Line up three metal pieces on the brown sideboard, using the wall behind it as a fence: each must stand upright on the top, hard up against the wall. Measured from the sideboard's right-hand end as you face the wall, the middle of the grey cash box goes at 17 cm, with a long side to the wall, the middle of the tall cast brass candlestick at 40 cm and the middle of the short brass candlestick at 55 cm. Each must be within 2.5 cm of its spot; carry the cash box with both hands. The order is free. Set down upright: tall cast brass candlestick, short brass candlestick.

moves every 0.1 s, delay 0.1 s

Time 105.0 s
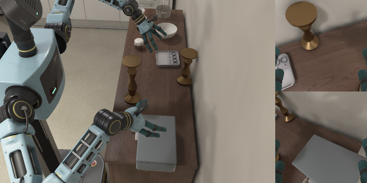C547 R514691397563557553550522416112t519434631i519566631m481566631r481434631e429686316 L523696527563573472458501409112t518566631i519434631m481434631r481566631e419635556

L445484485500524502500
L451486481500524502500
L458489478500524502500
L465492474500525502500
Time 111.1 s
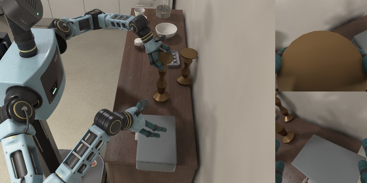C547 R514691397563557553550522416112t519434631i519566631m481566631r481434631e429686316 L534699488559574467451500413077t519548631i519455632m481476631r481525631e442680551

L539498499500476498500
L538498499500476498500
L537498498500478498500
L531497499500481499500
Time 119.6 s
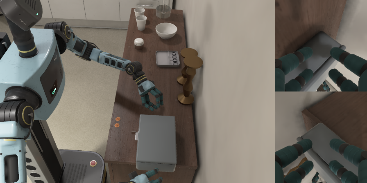C547 R518743365560553561432573504024t519480631i519520631m481520631r481480631e413695316 L524743457552553433569427496024t518520631i519480631m481480631r481520631e428716531

hold
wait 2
R498499501
hold
hold
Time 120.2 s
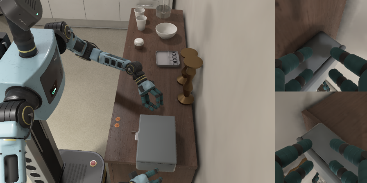C547 R518743365560553560432573504024t519480631i519520631m481520631r481480631e413695316 L524743457552553433568427496024t518520631i519480631m481480631r481520631e428716531

hold
R502509507 L500510495
R505520513 L502521489
R507526517 L503527484
R506526518 L503525482
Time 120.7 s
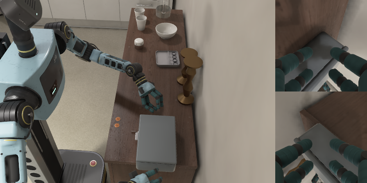C547 R519746367560553560432573504024t519480631i519520631m481520631r481480631e414697317 L525746456552553433568427496024t518520631i519480631m481480631r481520631e429717530

R504518517 L501517483
R501509516 L499509485
R500502514 L498503488
R499500512 L498500490
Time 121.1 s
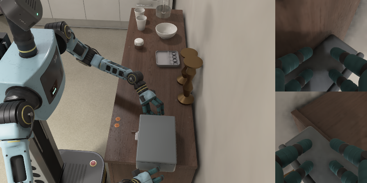C547 R521753373560553561432573504024t519480631i519520631m481520631r481480631e417702321 L526753450552553432568427495024t518520631i519480631m481480631r481520631e430720524

R500500513 L498500488
R500500515 L497500486
R500500516 L497500485m500500501r500501501
hold
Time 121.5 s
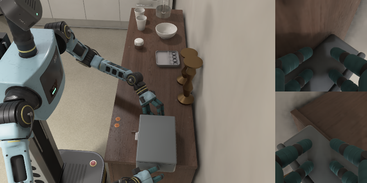C547 R521753373560553559432573504024t519480631i519520631m481520630r481481630e417702321 L526753449552553433568427496024t518520631i519480631m481480630r481519630e430720524

Rr500498502
hold
Rm500499502 Lm500500502r500501502
R499500515
R499499514r500497503 L497498487r500502502
R499497514m500499502 L497496487m500500502
R499494514 L498493488
R499490514 L497489488m500500502r500502502
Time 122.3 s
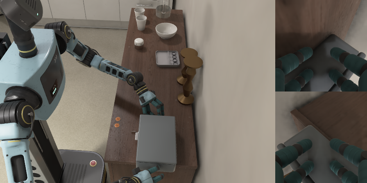C547 R521753373560554559432573504024t519480631i519520631m481521631r481481631e417702321 L526753449552553433569427495024t518520631i519480631m481480631r481519631e430720524

R499486514r500495502 L497486487
R499485514m500497500 L497484487r500504502
R500486514m500496500r500493502 L497485487m500503501r500506502
R500489514m500495500r500492502 L498488487
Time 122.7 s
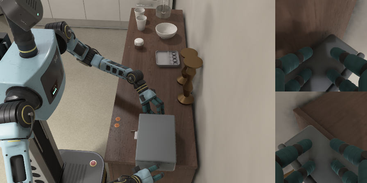C547 R521750373560554559432573502024t519480631i519520631m481523632r481483631e417700319 L526750449552554434569427494024t518520631i519480631m481477632r481517631e431720525

R500493514r500491502 L498492487m500504500r500508502
Rm500494499 Lm500505500
Rr500490502 Lr500509503
Rm500494499 Lm500505500r500509503
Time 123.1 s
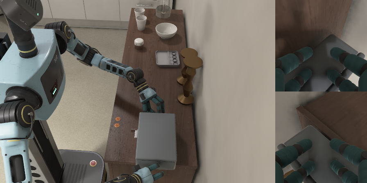C547 R521747373560554559432573502024t519480631i519520631m481522632r481483631e417699318 L526748449552554434569427494024t518520631i519480631m481478632r481517630e431719525

Rr500490503 Lm500505499r500509503
Lm500505499r500510503
R502498516r500490503 L499497490m500505499r500510502
R508498521m500494500 L506497495m500505499
R516499526 L515498501m500505499r500510502
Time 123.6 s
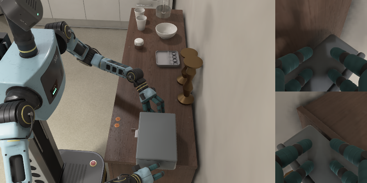C547 R521747373560554559432573503024t519480631i519520631m481520631r481481630e417699319 L526748449552554434569427495024t518520631i519480631m481479632r481519631e431719525

R524499531502500500500r500490503 L523498506
R529499534 L527499509
R531499536m500496500 L529499511r500509503
R531499537r500491503 L529499511
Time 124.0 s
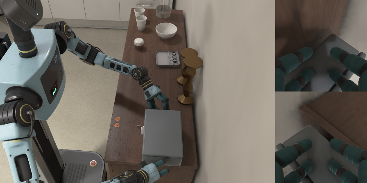C547 R529748379560554559431573504024t519480631i519520631m481519631r481480631e423703323 L533748454552554433569427495024t518520631i519480631m481481631r481520630e435718525

R531498536m500497500 L528498511
R530498535 L527498510
R527499533m500498499 L525499507m500502500r500508503
R523501529r500492502 L522501503
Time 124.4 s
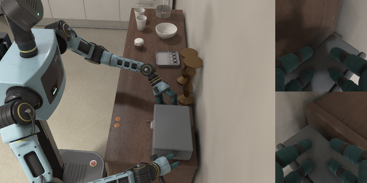C547 R540749387560553559431573504024t519480631i519520631m481518631r481479631e434706332 L544749463552553433569427496024t518520631i519480631m481481631r481521631e442715523

R518503523 L518504497
R515505518m500499499 L514506492m500502500r500508503
R513507514m500499500 L512507489
R512506512 L510506488m500501500
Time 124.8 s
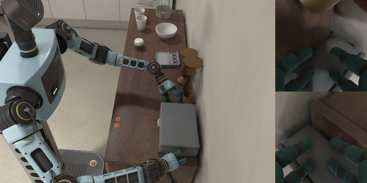C547 R547751391560553559431573504024t519480631i519520631m481519631r481480631e440707339 L552751467552553433569428496024t518520631i519480631m481481631r481520631e448713520

R510504511 L508503488
R508500510 L507500489
R507499509 L506500490
R507500509 L506500490
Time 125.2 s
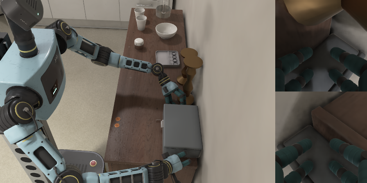C547 R551753391560553560432573504024t519480631i519520631m481519631r481480631e444707343 L555753467552553433568427496024t518520631i519480631m481481631r481520631e452712516

Rm500499500
hold
Rr500489503 Lr500511503
Rm500499501
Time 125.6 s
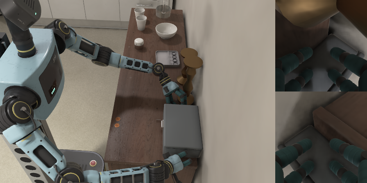C547 R552753391560553560432573504024t519480631i519520631m481520631r481481631e445707345 L556753467552553433568427496024t518520631i519480631m481480631r481518631e453711514

hold
R502500507t500491500i500509500m500509501r500479502 L502500492t500508500i500492500m500493501r500521502
R500498503t500479500i500521500m500524500r500463499 L500499497t500520500i500480500m500478500r500536499
R497496499t500469500i500531500m500541498r500446494 L497496502t500530500i500469500m500460499r500553495
R490492497t500464500i500537500m500555493r500436485 L490492505t500536500i500463500m500445494r500565486
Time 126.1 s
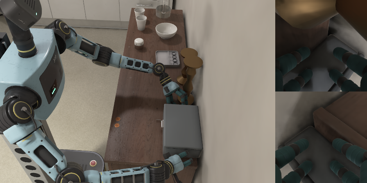C547 R552753391560553560432573504040t519471631i519527631m481524631r481474631e445707345 L557753467552553433568427496038t518528631i519474632m481476631r481525631e454711514

R482490495t500473500i500535499m500548491r500458488 L482490508t500527499i500460497m500449488
R474486494i500539495m500519497r500493500 L475486510t500516499i500459494m500479496r500509499e478507521
R468483494i500538490m500501501r500512508 L469483511i500461489m500496499r500488506e473506525
R462475494i500533487m500492504r500516509 L464476512i500464486m500507504r500483509
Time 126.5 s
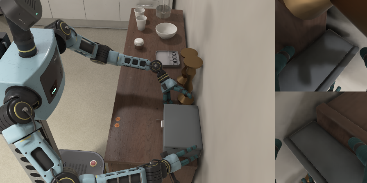C547 R548749389561552560432573504100t519435631i519551635m481576627r481418622e441706339 L552749469552552433568427496097t518564631i519451635m481424626r481584622e449712520

R458467495i500517491m500492503 L459468513i500471486m500508504r500489505
R454460494i500495502 L456461514i500488493m500507503
R454458494i500487506m500497501 L456458514i500509505
R457460493i500487506 L460460513i500516508
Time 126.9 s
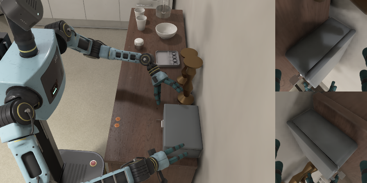C547 R534739387561553559432573505112t519434631i519579625m481567631r481433631e430702326 L539739473552553433568427496112t518566631i519416622m481431630r481568630e437712532

R464465493r500501500 L465465512i500515508r500499501
R473472494 L474472510i500509504
R481479496 L481479507
R489488498 L489488504
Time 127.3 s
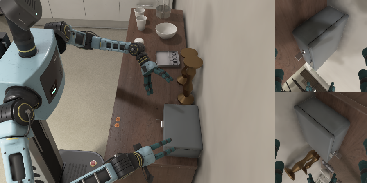C547 R521726384561553559432573505112t519434631i519567631m481566631r481434631e420692316 L527727477553553433568427496112t518566631i519432631m481434631r481567631e427706543

L495494501
Li500501500
hold
hold
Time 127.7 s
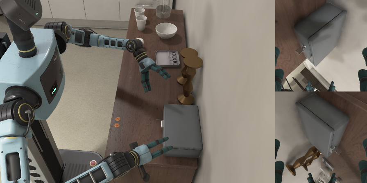C547 R519723384560553560432573504112t519434631i519567631m481566631r481434631e418690314 L525724478552553433568427496112t518566631i519434631m481434631r481566631e426704545

hold
hold
hold
hold
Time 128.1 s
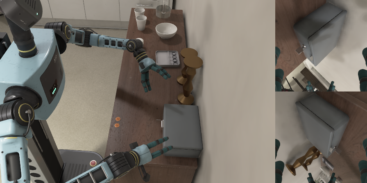C547 R519723384560553560432573504112t519434631i519567631m481566631r481434631e418690314 L525723478552553433568427496112t518566631i519434631m481434631r481566631e426704545

hold
hold
hold
hold
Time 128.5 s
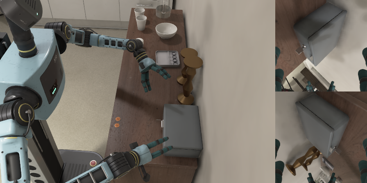C547 R519723384560553560432573504112t519434631i519567631m481566631r481434631e418690314 L525724478552553433568427496112t518566631i519434631m481434631r481566631e426704545

done
